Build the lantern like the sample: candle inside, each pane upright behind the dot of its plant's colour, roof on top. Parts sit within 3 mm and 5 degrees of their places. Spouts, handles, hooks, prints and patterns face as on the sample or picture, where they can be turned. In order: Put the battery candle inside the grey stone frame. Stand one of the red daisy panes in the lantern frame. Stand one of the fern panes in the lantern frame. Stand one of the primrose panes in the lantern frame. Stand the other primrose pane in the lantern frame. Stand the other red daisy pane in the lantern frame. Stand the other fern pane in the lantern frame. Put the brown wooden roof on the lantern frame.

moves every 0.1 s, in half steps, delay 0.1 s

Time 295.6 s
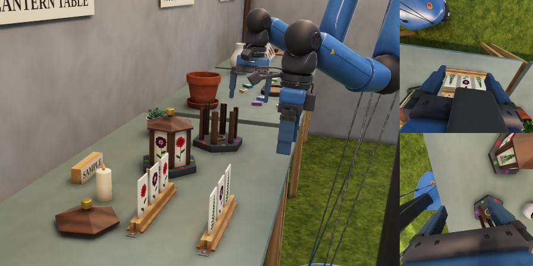C518 R540581594494600496402495520094e607547638 L550581486495600498469496405094e616547531

hold
B502501498
B507504494
B513508488
B520511483
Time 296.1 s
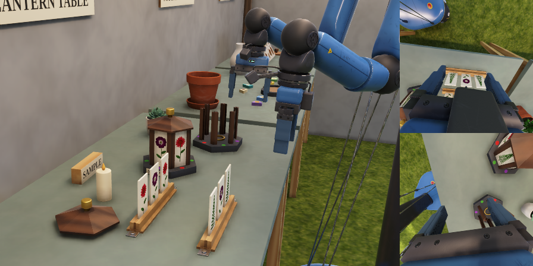C518 R537581595494600496403495523094e605547637 L544581487495600498466496406094e612547529

B526513478
B530516475
B532518472
B534518470
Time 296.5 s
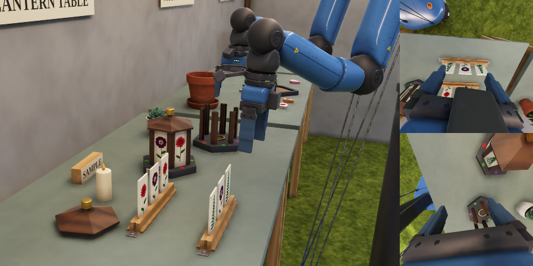C518 R525581595494600497405495529094e596547633 L525581487495600498460496408094e595547525

L502498501 B534517470
B532517472
B529515475
B525513478
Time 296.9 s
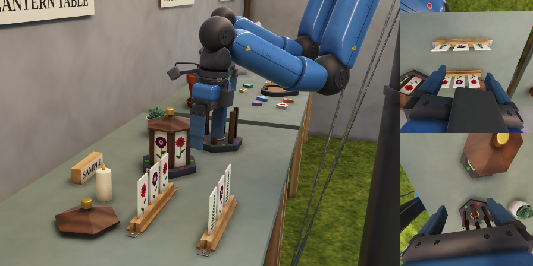C518 R511581598494600497407495538094e585547630 L501581491495600499452496412094e574547522

B520511482
B513508487
B507504493
hold
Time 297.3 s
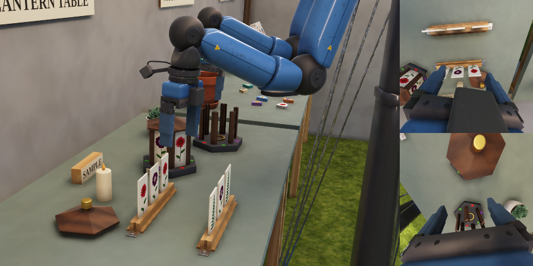C518 R504581600494600498409495541094e580547629 L490582493495600499448497414094e565547522

hold
hold
hold
hold
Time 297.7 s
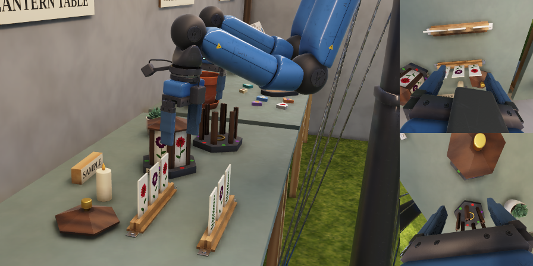C518 R506581600493600497409495541094e581547629 L492581493495600499449496414094e565547522

hold
R496500505500502500500 L490504505500504500478
R496498513500504500500 L483506514499510502500
R495498526500506500500 L478508517496522505500
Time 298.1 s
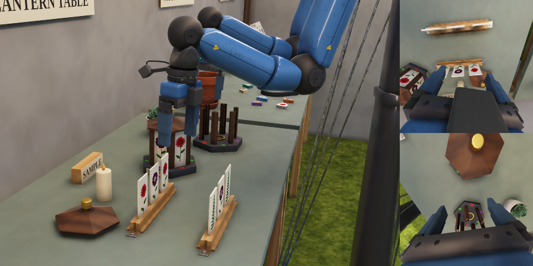C518 R504581602493600498410495543094e580547629 L488582495494600499444495417083e564547522

R491500537500510500500 L477508516496532507500
R487500552500514500500 L477508514494536507500
R483500564500518500500 L478508512494536507500
R483500578500522500500 L480510513494536505500
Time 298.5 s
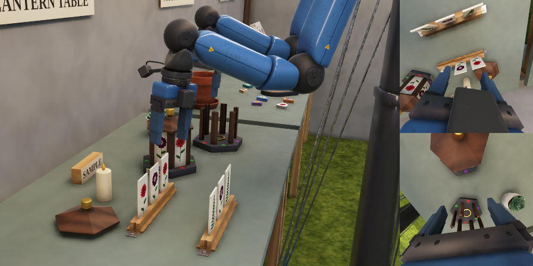C518 R501581614493600498416495554094e579547632 L483584498489599496424489436072e564547523

R484500589500524500500 L480508513494536507500
R488500597502526501500 L480506513494536507500
R493498602502528501500 L481506513492536506500
R499498604500528500500 L481506513492536506500
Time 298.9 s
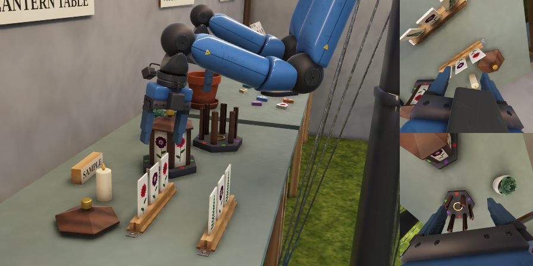C518 R498581636493600499428495570094e579547637 L479586500483598495410482460072e564547524

R503500603500528500500 L482508511492536506500
R509500603502528501500 L480508511490536505500
R514498602502528501500 L480508511490534505500
R520498602502528501500 L480506513490534505500
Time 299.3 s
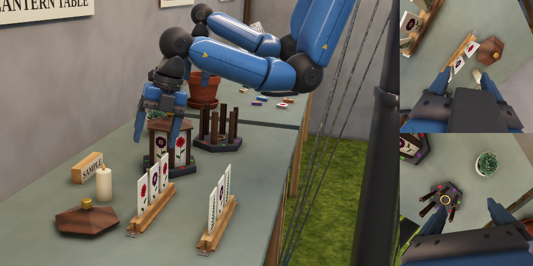C518 R500581656493600501443495582094e579547643 L475588502478597493404478484072e564547525

R527500600502526501500 L481506513490536505500
R531500599500526500500 L482508511490536505500
R536500596501528498500 L480508511488534505500
R541500593502528499500 L480506513488534505500
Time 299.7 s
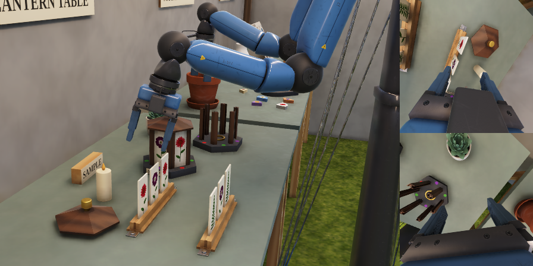C518 R507581681494600502463495593094e581547648 L470590505472596491405474516072e563547526

R546500593502528501500 L480506513488534505500
R551498590500528500500 L480508511486534504500
R554498585500528500500 L480506513486534504500
R558500580502526501500 L481506513486534504500
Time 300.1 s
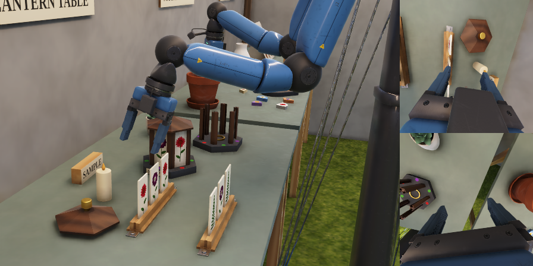C518 R518581700494600504484496599094e583547653 L465591508467594490413474543072e563547527

R559500576502524499500 L482506511486534504500
R554500564501522498500 L480506511484534504500
R549498552500520500500 L480506513484534504500
R540498541500516500500 L480508513485534502500
